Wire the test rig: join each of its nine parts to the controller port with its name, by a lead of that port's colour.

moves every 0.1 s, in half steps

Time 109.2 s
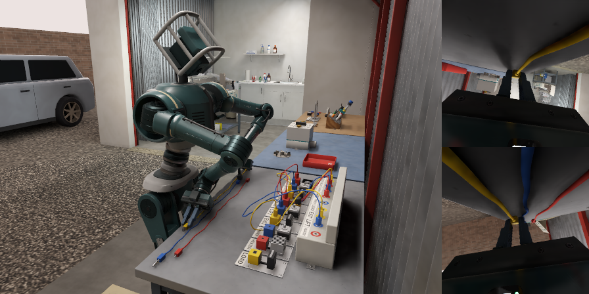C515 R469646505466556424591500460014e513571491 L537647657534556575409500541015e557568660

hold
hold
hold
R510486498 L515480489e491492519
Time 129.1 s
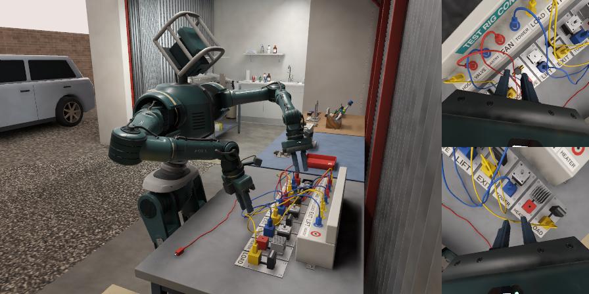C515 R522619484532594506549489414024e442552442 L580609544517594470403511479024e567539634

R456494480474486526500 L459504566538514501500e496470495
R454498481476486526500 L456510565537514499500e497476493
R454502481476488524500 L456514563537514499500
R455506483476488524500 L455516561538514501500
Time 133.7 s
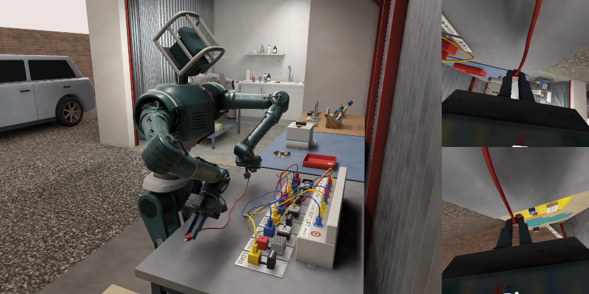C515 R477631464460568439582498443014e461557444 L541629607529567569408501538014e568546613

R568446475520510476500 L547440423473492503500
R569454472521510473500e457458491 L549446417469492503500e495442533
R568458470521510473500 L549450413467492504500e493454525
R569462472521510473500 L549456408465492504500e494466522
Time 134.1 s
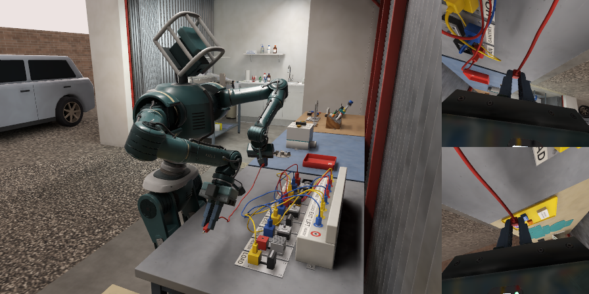C515 R491620458470583453577492436014e452549442 L551617590523581554405506531014e567534619

R570466469521512473500 L550460406465492504500
R571468469521512473500 L549462402464492503500
R571468469521510473500 L543466398464492503500
R571470469521510473500 L535472395463492505500
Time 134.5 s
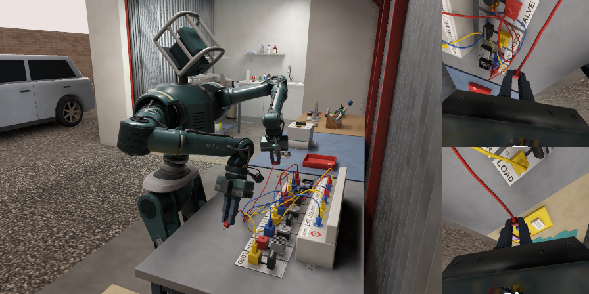C515 R506613452484594469569488429014e447546442 L561608569517593532403510523014e566531620

R572472471521510473500 L524478391463492505500
R575474472521510473500 L514482387465492504500e499504468
R576474475523510473500 L501488384464490503500e498508455
R576474480523510473500 L492494381462490503500e499516457
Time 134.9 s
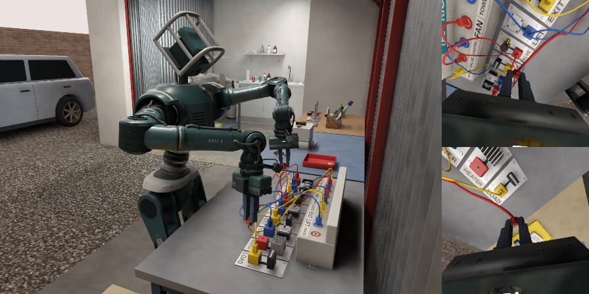C515 R522607445501599485561487422014e448545442 L564604545512599508402511514014e566532614

R578476483521510473500 L481502382461492506500e498524455
R580478489521510473500 L471506384461492506500e496524456
R582480497521512473500 L461512386462490503500
R581482506523512473500 L452516390462490503500
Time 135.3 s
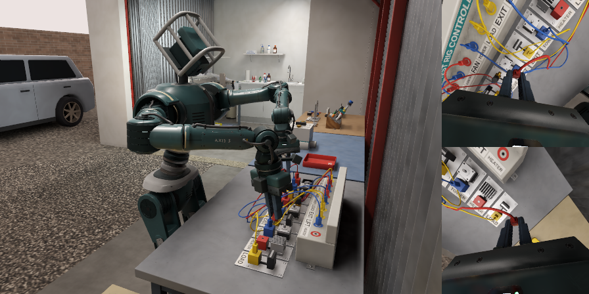C515 R537603443518598498553489416014e453546443 L559605523508599485401509506014e565537604

R580486517522510471500 L447520394463490505500
R578490529522510471500e526506504 L443522396463490505500e488534453
R572496540521512473500 L443526396463492505500e484536448
R566502550521512473500 L445530400463492505500e480544445
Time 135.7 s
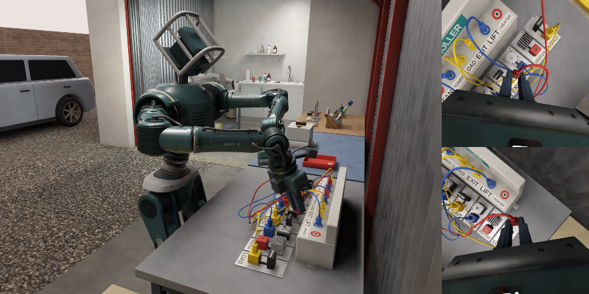C515 R556600448540591512543493410014e459547443 L546609498506590457400505496014e562545593

R564518557522510475500e508512503 L447538405467492504500e476548445
R565530559520508476500 L447548410473494503500
R555552546514506483500e528540509 L456564423481496502500
R538568531510504489500e524548509 L466578443489498500500
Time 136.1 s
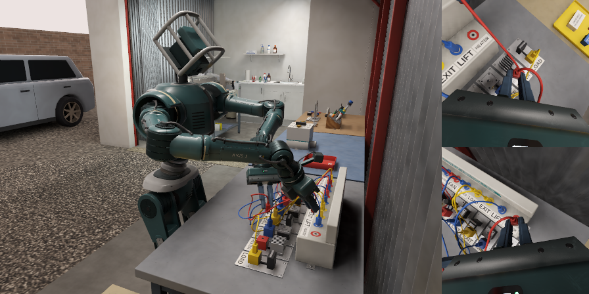C515 R569607459555581521537499407014e465552445 L536618479506580441400501491014e556556582

R520568515e517538508 L480576469494498501500
R507554506501502497500e509522505 L492564491
R501530502 L496538500
hold
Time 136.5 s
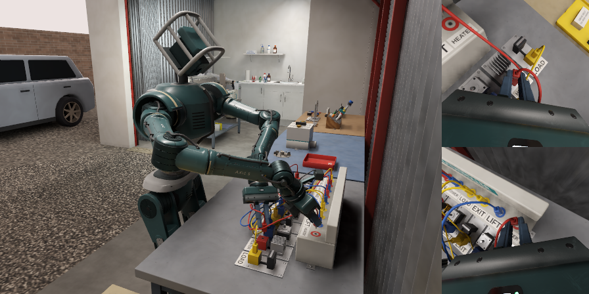C515 R572618461558579522535500406014e467558446 L533631475507579439401500490014e552564578

hold
hold
R500500500
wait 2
R501508502 L500506500
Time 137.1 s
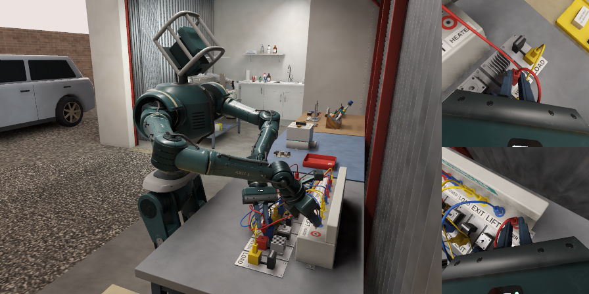C515 R571618461558579522535500406014e467558446 L533631475507579439401500490014e552564578

R503514501 L498512501
R503516501 L498516501
R501514502 L500514500
R500514500 L500514500
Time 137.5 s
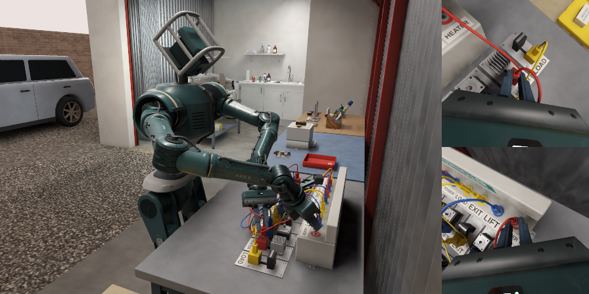C515 R572622461558579522535500406014e468559446 L533634475507579439401500490014e551566577

R500514500 L500514500
R500512500 L500514500
R500512500 L500514500
R500512500
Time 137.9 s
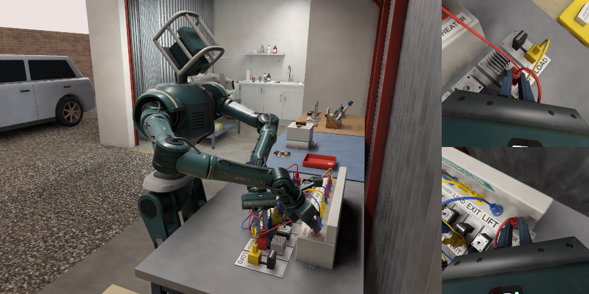C515 R572623461558578522535500406014e468561447 L533636475507578438401500490014e551568577

hold
hold
R500520500 L500518500
R500528500 L501526502
R500536500 L501532502
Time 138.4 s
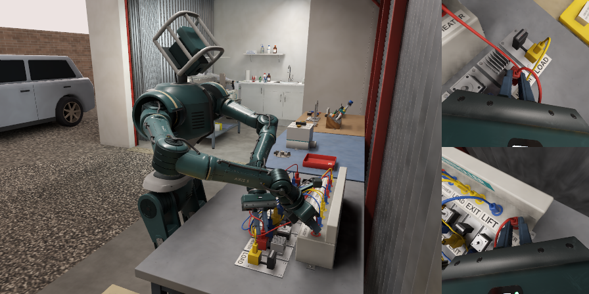C515 R572624461559578522535499406014e468561447 L533637475507578437401501490014e550569577

R500542500 L500534500
R500542500 L500536500
R500534500 L500532500
R500514500 L500516500e498494495
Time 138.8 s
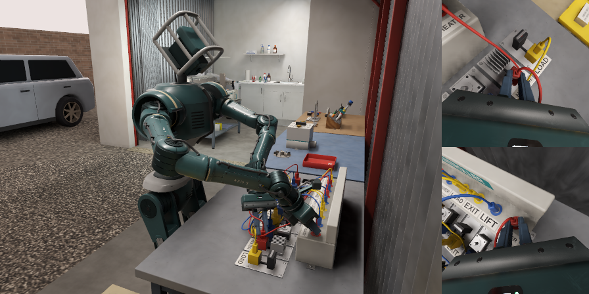C515 R572625461560577521535499406014e468562447 L533637475507577437401500490014e550570578

R500500500 L500500500
R500496500 L500496500
hold
R500494500
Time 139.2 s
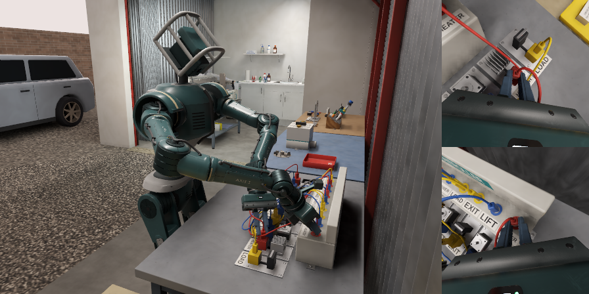C515 R572625461557579522535500406014e468562447 L533637475506579439401500490014e550568577

hold
R500494500500500500510 L501496502500500500510
hold
hold
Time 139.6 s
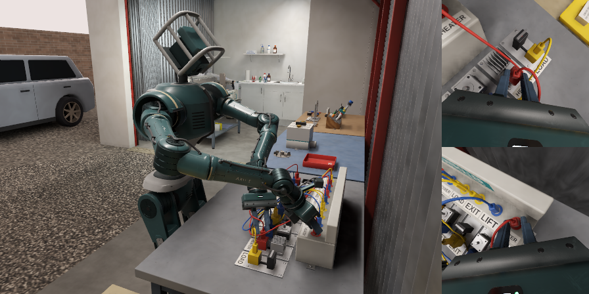C515 R572624461558579522535500406024e468561447 L533636475506579439401500490024e550567577

R498504501
R496502502 L499500503
R490492498 L497482514
R484480494 L497462532
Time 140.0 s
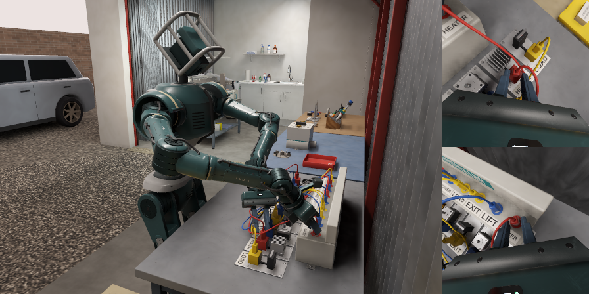C515 R571623461557579522535500406024e467561446 L533634477506579439401500490024e551567578

R476466491 L499446553502502499500
R469458489498500501500 L503440573504502500500
R459458492493496505500e468468486 L512450587510502498500e541448563
R453464497491494510500 L521466598514504498500e537444565
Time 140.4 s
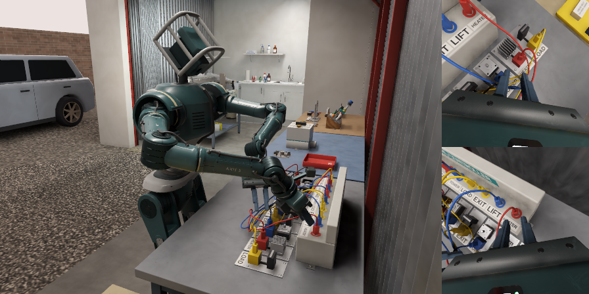C515 R563615459555581520537498407024e461556444 L534623493507581442400502491024e560558589

R451472502489492514500 L527478602519504498500
R451482504485492515500 L531482606523506497500
R453488507483492516500 L531486606523506497500
R452490510483492516500 L531486606523506498500e514456568
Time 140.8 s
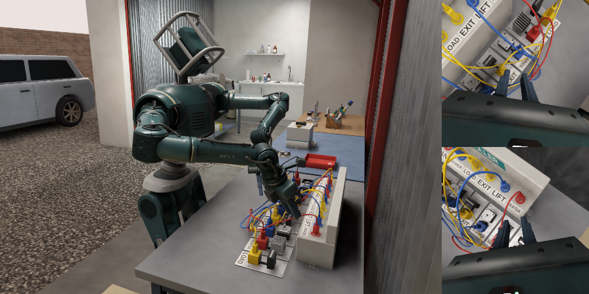C515 R553611461545588514542493410024e456551443 L541619515507589455400505495024e566548604

R450492511486492517500 L531486606525506498500e510454568
R451494513486490517500 L531486606524506496500e506460569
R453496512486490517500 L531486606523506497500e502466574
R453496512483492516500 L533486606523506498500e498468575
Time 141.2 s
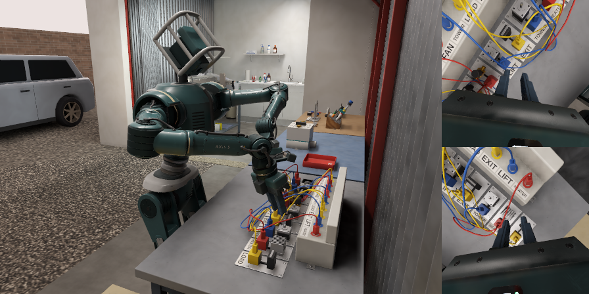C515 R543609463533594507549489414024e453548442 L548616538507595470400508501024e568539620

R451498513483492516500 L533486606523506498500e494472575
R453494512485492515540 L532486604523506497540e490474572
R453496512486492517540 L531486606523506497540
R452496515486492517540 L532486608524506496540
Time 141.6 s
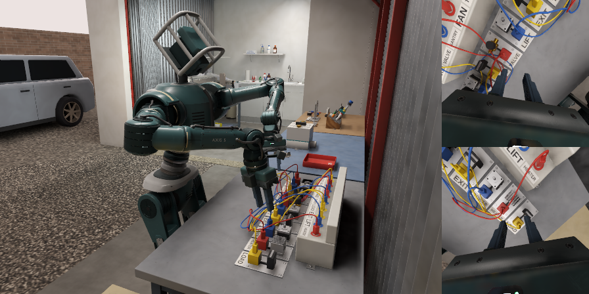C515 R534608466523597498555486418037e451546442 L555613557509598483401510506034e566534636

R452496515486490517540 L531486606525504498540
R453494512483490516540 L531484605523504498540e475484568
R452494510483492516540 L533484606523506497540e471486569
R451496513485492515540 L534484607523506497540e468492571
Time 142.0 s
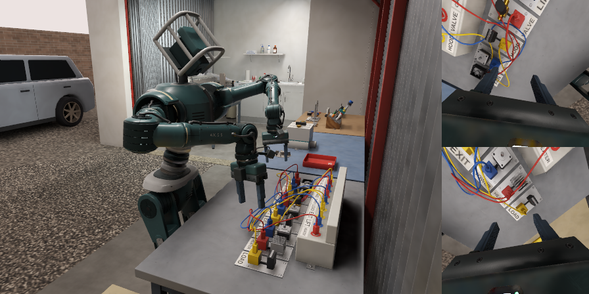C515 R522607469510599487563483424078e450545442 L563609582511599500401511512074e561531652

R451496513487492515537 L533486606521504497540e465500570
R451496513489494514500 L529486601516504497500
R455496513491496510500 L524488585510502498500
R464496512 L521492567506500499500
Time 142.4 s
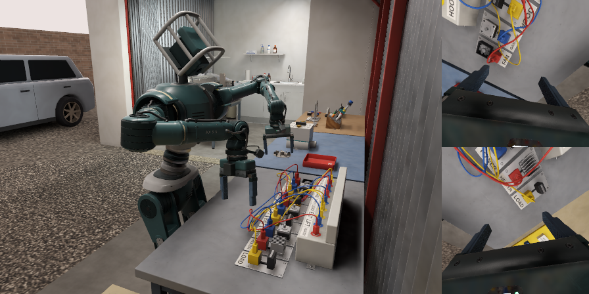C515 R512606472503598480567483428110e449544442 L569606601513599509402511515109e553533668

R478498505 L512496538
L506498513
hold
hold
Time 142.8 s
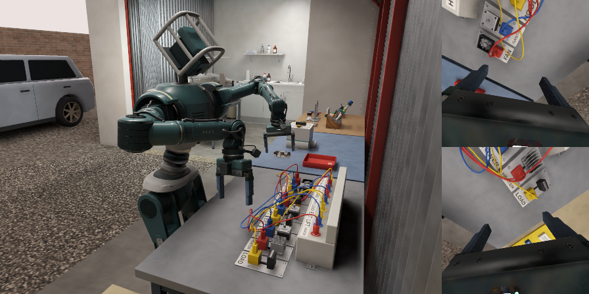C515 R511606472503598480567483428110e447544442 L570606605513599510402511516110e550534672

hold
hold
hold
hold
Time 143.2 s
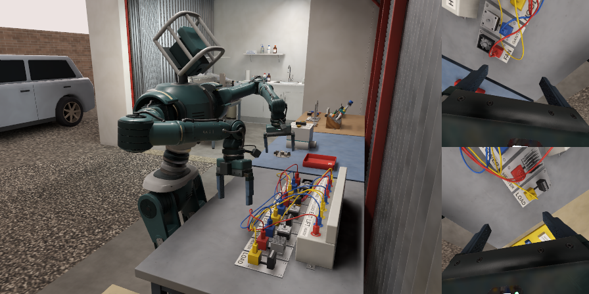C515 R511606472503598480567483428110e447544442 L570606605513599511402511516110e550534671

hold
hold
hold
hold
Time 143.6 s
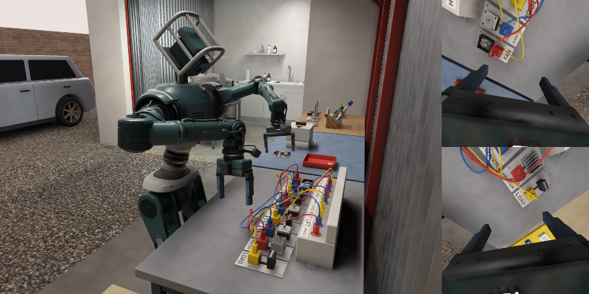C515 R511606472503598480567483428110e447544442 L570606605513599511402511516110e550534671

done
